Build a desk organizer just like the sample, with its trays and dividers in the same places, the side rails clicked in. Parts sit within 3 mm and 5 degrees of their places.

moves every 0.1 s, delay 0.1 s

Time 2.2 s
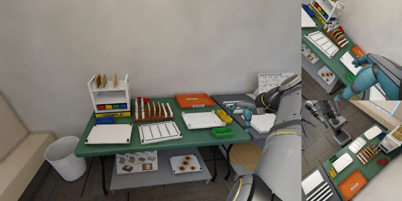C531 R585580341500600500489500599080t513490603i518589604m503590605e537553262

B533507499
B543509499
B552511499
B560512498
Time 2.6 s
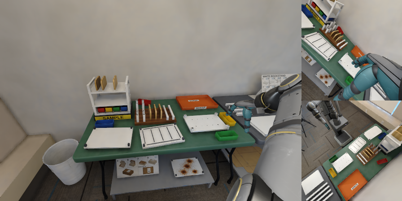C531 R585580346500600500488500599080t513490603i518589604m503590605e537554267

B566513498
B570513498
B572514498
B572514498
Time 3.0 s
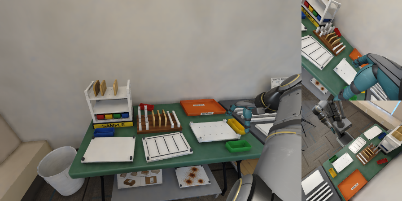C531 R585580342500600500488500599080t513490603i518589604m503590605e538554263

B570514498
B565513498
B559511498
B551510499
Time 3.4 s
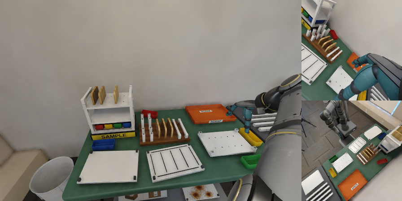C531 R584579347500600500487500599080t513490603i518589604m503590605e538553267

B542508499
B531507499
B520504499
R501499499
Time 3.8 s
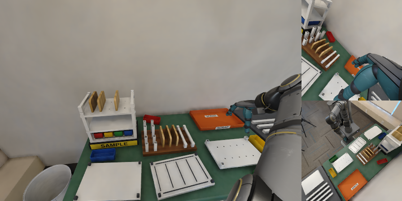C530 R581578346500600500487500599080t513490603i518589604m503590605e535551266

hold
hold
hold
hold
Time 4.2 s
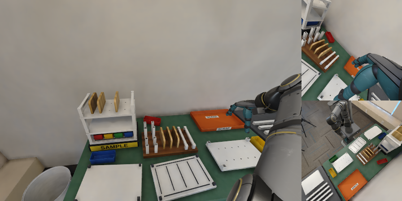C531 R583579342500600500489500599080t513490603i518589604m503590605e535553263

R491509512500501501500t500503501i500497501m500497500
R481518524500502503500t500509501i500491501m500491500
R470529537501503504500t500512501i500489501m500488500
R464535545501503505500t500512500i500488500m500488500
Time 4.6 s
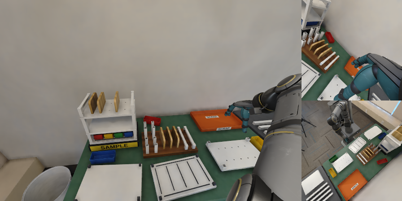C531 R581581344499600500490500599080t513493604i518585605m503586605e535553264

R460539549501504505500t500511500i500490500m500488500
R458540551501504505500t500511500i500489500m500488500
R458541552501504506500t500513500i500489500m500488500
R457541552501504506500t500512500i500489500m500488500
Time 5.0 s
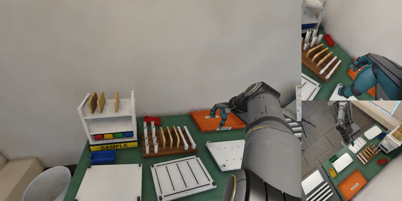C531 R570592358494600501493499600051t513507605i518571606m503571605e536553266

R458541552502504506500t500511500i500488500m500488500
R458541551502504506500t500509500i500494500m500495500
R458541551502504505500t500503500i500494500m500495500
R457541552502504506500t500504500m500497500
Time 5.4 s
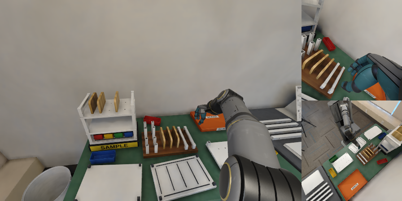C531 R558604373488599502497498600024t513520605i518558606m503558605e538554274

R457541552502504506500t501506498i500494498m500497499
R458541551502504506500t500502500i500499500m500499500
R462537547501504505500
R468532540501504504500
